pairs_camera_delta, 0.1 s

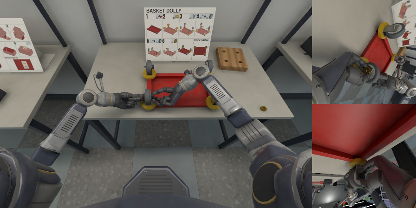R -7 -37 633, -100 2 -1, 1 84 54, 15, tips 8 30 124, 25 58 125, 4 61 125, -10 41 57, -22 41 51. L -69 -33 631, 100 -2 3, 3 -6 -100, 17, tips 20 -30 124, 22 -64 126, 5 -58 124, -11 -43 56, -22 -42 51. Base. Head 0 57. Camera 598, 0 -54 -84

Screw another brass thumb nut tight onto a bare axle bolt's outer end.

R: position x=-2 y=+1 z=-1 rotation rx=-0.4 ry=-0.3 rz=+0.1 grip=-15 thumb thumb_x=+17 thumb_y=+31 thumb_z=-13 index index_x=-4 index_y=-17 index_z=-7 middle middle_x=+1 middle_y=-16 middle_z=-8 ring ring_x=-1 ring_y=+1 ring_z=-1 little little_x=+0 little_y=+1 little_z=-1 | L: position x=+2 y=-3 z=-1 rotation rx=+0.4 ry=+0.6 rz=-0.2 grip=-15 thumb thumb_x=-7 thumb_y=-29 thumb_z=-12 index index_x=-1 index_y=+20 index_z=-7 middle middle_x=+1 middle_y=+8 middle_z=-4 ring ring_x=+0 ring_y=+0 ring_z=+0 little little_x=+0 little_y=+0 little_z=+0 | base forward=+0 left=+0 turn_left=+0.0
